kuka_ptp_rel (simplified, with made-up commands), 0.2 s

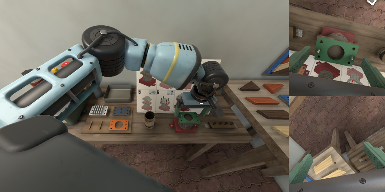R joints 125 80 -72 118 -76 111 -139, 387 -410 1056, 1 1 -100, 0 100 1, 110. L joints 128 1 -107 78 -76 75 -82, 512 -49 899, 1 -1 -100, -41 91 -1, 110. Torso joints 392. Base. Head 24 47. Camera 192 32 1295, 62 28 -73, 41 -91 0

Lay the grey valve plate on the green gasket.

L: PTP_REL {A1 1.98, A2 4.22, A3 0.45, A4 5.25, A5 -0.16, A6 0.57, A7 0.92}
